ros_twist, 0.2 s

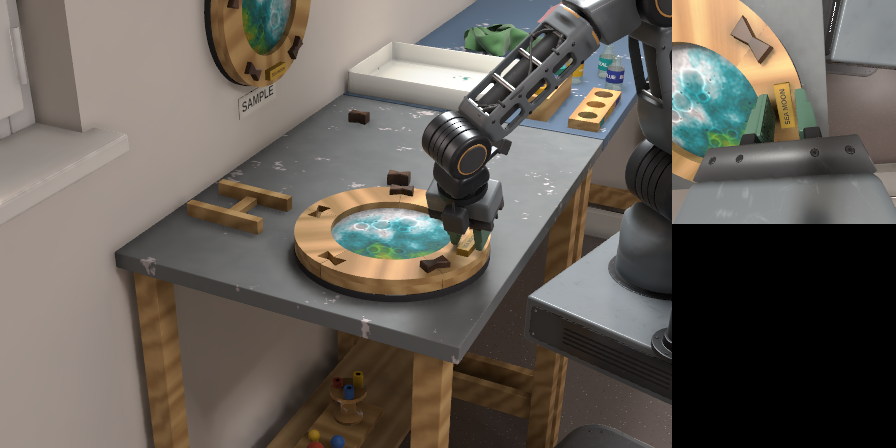R 247 259 61, 11 -40 -91, -97 -26 0, 28. Base. Camera -475 1318 749, 60 -64 -47, -73 -68 -1

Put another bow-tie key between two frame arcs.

twist: {linear: {x: 0.046, y: -0.027, z: 0.059}, angular: {x: 0.00, y: 0.00, z: 0.04}}
gripper: {position: 0.028}
cmd_vel: {linear: {x: 0.000, y: 0.000}, angular: {z: 0.00}}
